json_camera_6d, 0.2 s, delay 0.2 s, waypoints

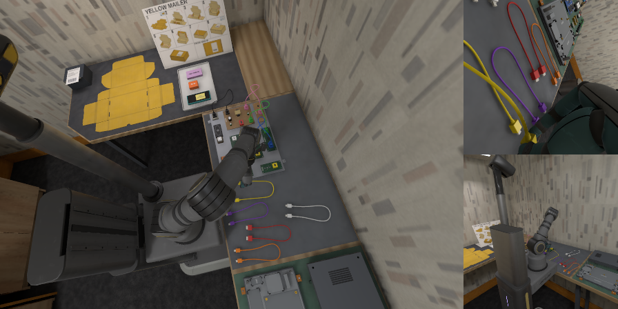R 40 112 845, -25 41 87, 13 91 -39, 4, tips 14 26 105, 13 48 107, 5 37 55. Base. Camera 903, -12 -39 -91
{"arm": {"position": [0.040, 0.112, 0.845], "rotation": [0.959, -0.012, 0.285, 0.128, 0.910, -0.393], "gripper": 0.004, "thumb": [0.014, 0.026, 0.105], "index": [0.013, 0.048, 0.107], "middle": [0.005, 0.037, 0.055]}, "base": [0.000, 0.000, 0.000]}

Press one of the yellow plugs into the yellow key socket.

{"arm": {"position": [0.064, 0.073, 0.803], "rotation": [0.985, -0.169, -0.028, 0.146, 0.912, -0.385], "gripper": 0.000, "thumb": [0.015, 0.034, 0.103], "index": [0.015, 0.039, 0.103], "middle": [0.005, 0.037, 0.055]}, "base": [0.000, -0.001, 0.000]}
